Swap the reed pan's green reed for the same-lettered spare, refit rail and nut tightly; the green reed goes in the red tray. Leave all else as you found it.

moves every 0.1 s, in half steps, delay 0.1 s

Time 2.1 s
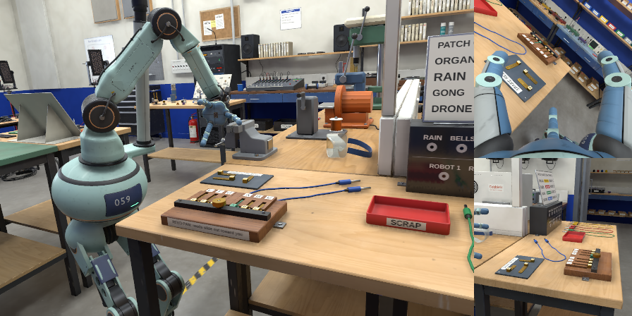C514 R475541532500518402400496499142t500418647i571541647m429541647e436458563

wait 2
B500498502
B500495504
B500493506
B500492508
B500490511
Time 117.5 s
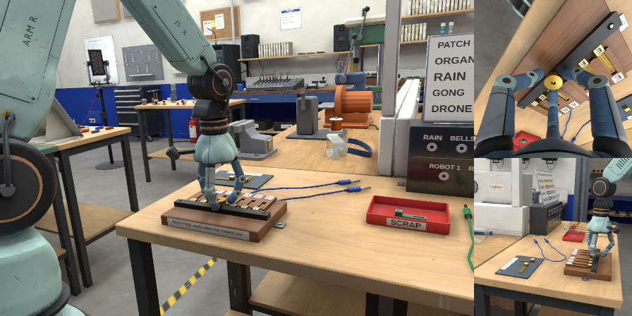C514 R483568427498600500502500600036t500474647i523513647m478513647e440442383

R502500500500392498500
R502500500500392498500
R500500500500390498500
R500500500500392500500
R500498500500390500500
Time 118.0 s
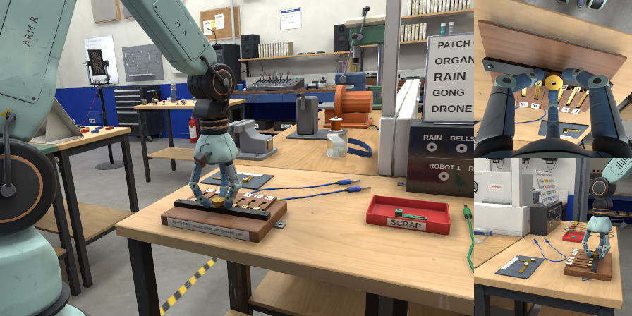C514 R483568427498600500421499561036t500474647i523513647m478513647e440442384

R500498500500392498500
R498500500500392498500
R498500500500392500500
R500500500500398500500
R502500500500438500500
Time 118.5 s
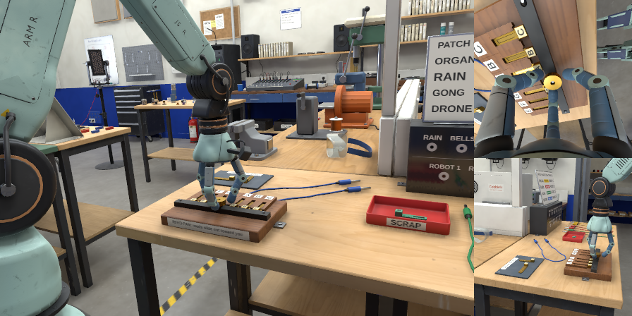C514 R483567426499600499407499464036t500474647i523513647m478513647e440442383

R500500500500478500500
hold
hold
R500500500500506500500t500505500i495497500m504497500
R500500500500508500500
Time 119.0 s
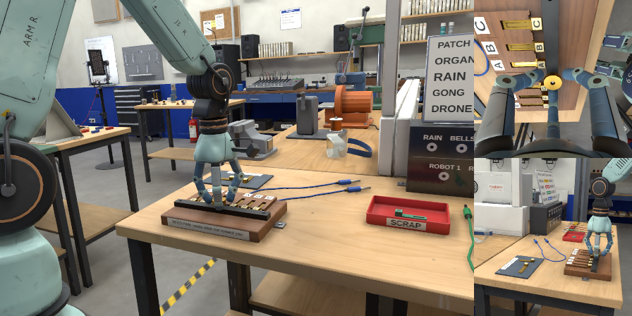C514 R483568426499600499415499448036t500474647i523513647m478513647e440442384

R500500500500510500500t500505500i495497500m504497500
R500500500500520500500t500505500i495497500m501500500
R500500500500558500500t500502499i498499499m502499499
R500500500500596500500t500507497i491496496m509494496
R500500500500612500500t500511495i484493492m515490492
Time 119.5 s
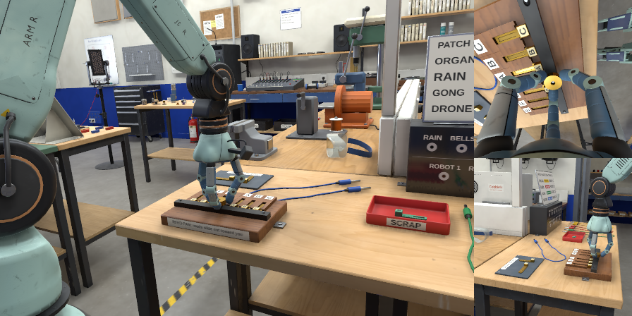C514 R483568426499600499401499489026t500480647i518509647m482512647e440442383

R500500500500618500500t500515493i480490489m519487489
R500500500500616500500i480491489
R500500502502616500500
R500500502502616500500
R500500500500616502500m517488490
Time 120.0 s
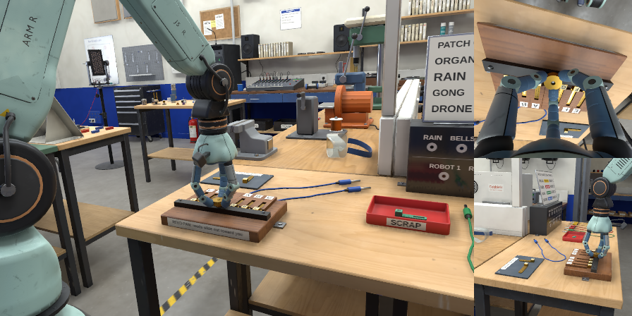C514 R483568427499600500437499578023t500481646i517509646m483511646e440442383

R500500502500618502500
R502500500500618500500
R502500500500618500500
R500500500502618500500
R502500500502616500500
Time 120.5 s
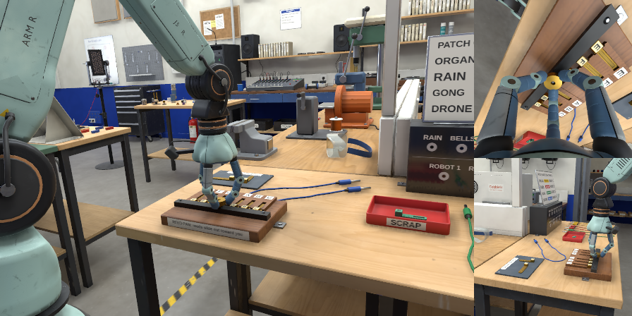C514 R483568427499600500542500591023t500481646i517509646m483511646e440442383

R502500500500616502500i480492489
R502500500500616502500
R500500500500616500500
R500500500500618500500
R500500498502618500500
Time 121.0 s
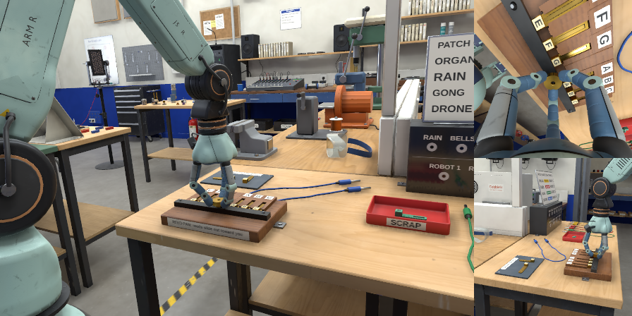C514 R483568427500600500600500504023t500481646i517509646m483510646e440442383

R500500498502616500500
R500500500500616502500
R500500500500618502500
R500500498500618500500
R500500500500618500500
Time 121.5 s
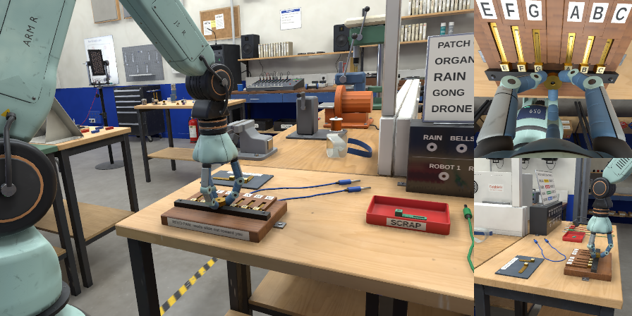C514 R483568427500600500547500412023t500481646i517509646m483510646e440442383

R500500500500616500500i480493489m517488490
R500500500500618500500
R498500500500608500500
R498500500500568500500
hold
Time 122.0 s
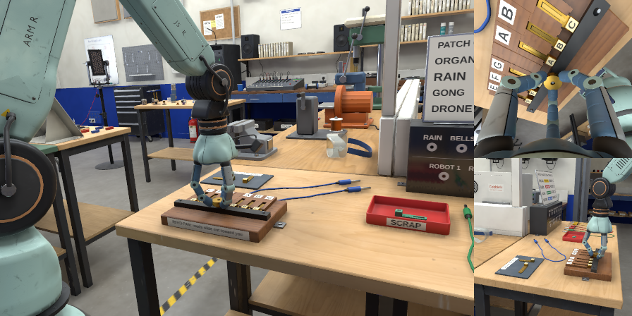C514 R483568427500600500449500414023t500481646i516510646m482510646e440442383

hold
hold
R500500500500496500500t500507497i490496496m509494496
R500500500500484500500t500499500i499500500m501500500
R498500502500448500500t500498500i502501500m498501500
R498500502500410500500t500496500i504502500m497502500
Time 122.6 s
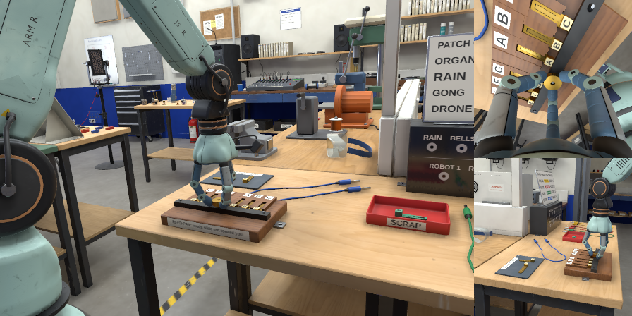C514 R483568427500600500449500414025t500480646i517510647m481510647e440442383

R500500500500394500500m497502500
R500500500500392500500t500498500
R500500500500390498500t500498500i502501500m499501500
R500500500500390498500
R500500500500390500500m500501500
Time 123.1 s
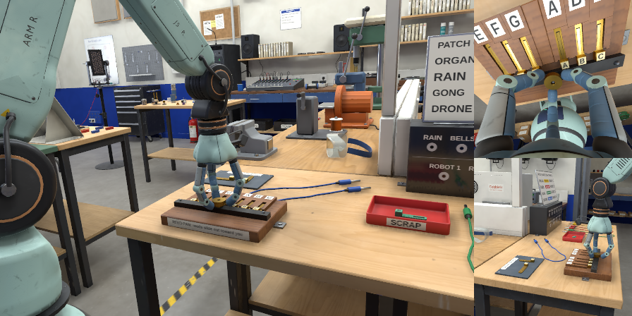C514 R483568427500600500540500409033t500475646i521512647m478512647e440442383

R500500500500390500500
R500500500500390500500
R500500498500392498500
R500500500500392498500
R500500500498392500500
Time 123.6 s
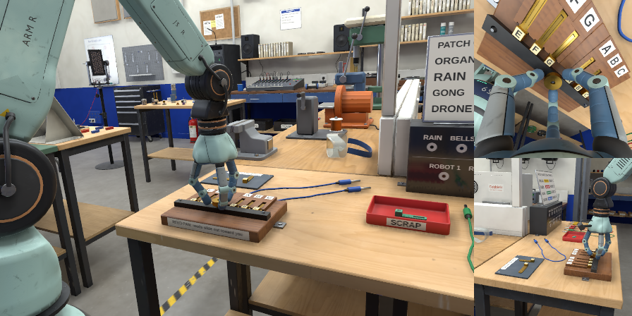C514 R483568427500600501600500499035t500474646i522513647m478513647e440442383

R500500500498392500500
R500500500500390500500
R500500500500390500500
R500500500500390500500
R500500500500390498500
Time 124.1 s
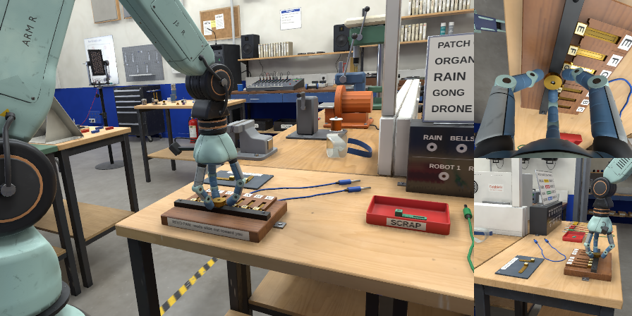C514 R483568427499600501560500580035t500474646i522513647m478513647e440442383

R502500500500392498500
R500500500498392500500
R500500500498390500500
R500500500500390498500
R500500500500392498500
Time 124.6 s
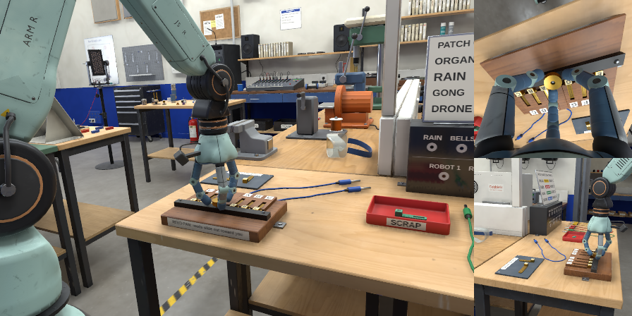C514 R483568427499600500462500592035t500474646i522513647m478513647e440442383

R500500500500392500500
R500500500500390500500
R500500500500390500500
R500500500500390498500
R500500500500390498500
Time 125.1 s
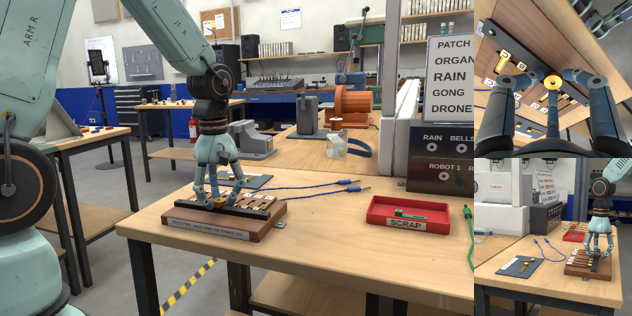C514 R483568427499600500401499514035t500474646i522513647m478513647e440442384

R500500500500398500500
R500500500500438500500
R500500500500478500500
hold
hold
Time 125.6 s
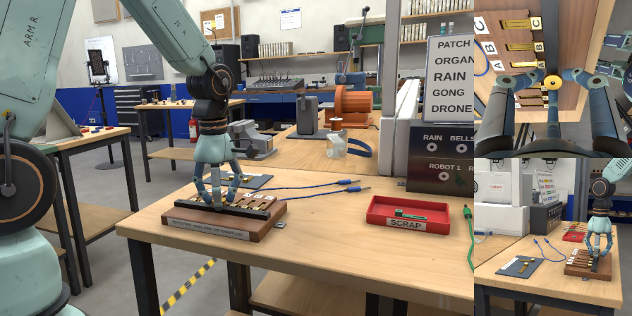C514 R483568427499600500415499447035t500474646i522513647m478513647e440442384

R500500500500504500500t500505500i496497500m504497500
R500500500500508500500
R500500500500512500500t500505500i495497500m504497500
R500500500500520500500t500500501i495498500m505498500
R500500500500556500500t500501499i498499499m502499499
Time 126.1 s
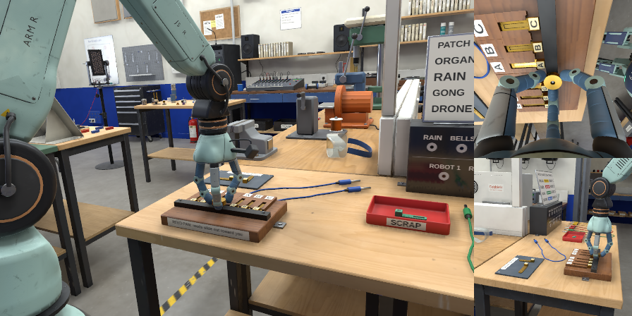C514 R483568427499600500412499452027t500478647i519510647m481511647e440442384

R500500500500596500500t500507497i491496496m508495496
R502500500500612500500t500513494i484492492m514490492
R502500500500616500500t500516493i480490489m518488489
R500500502500616500500i481490489m518487489
R500500502500616500500
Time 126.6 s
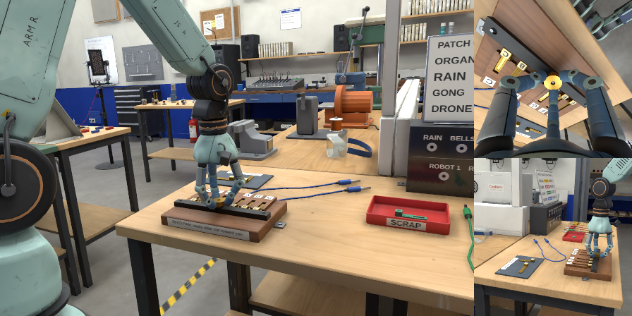C514 R483568427499600500406499533024t500480646i517509647m483511646e440442384

R502500500500618500500
R502500500502616500500m517488490
R500500500502616500500
R500500500500616500500
R502500500500618502500
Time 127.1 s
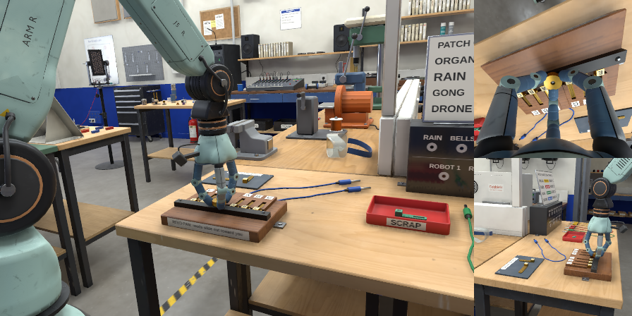C514 R483568427500600501487499599023t500480646i517509646m483510646e440442383

R502500500502618502500
R500500500502616500500
R500500500500616500500
R500500500500618500500
R500500500500618500500i481491489m516487490
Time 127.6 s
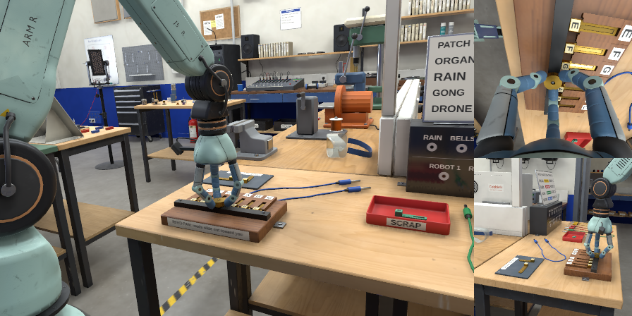C514 R483568427500600500583500556023t500480646i517509646m483510646e440442383

R500500500500618500500
R500500500500618500500
R500500500502616500500
R500500500502616500500
R500500500500618500500
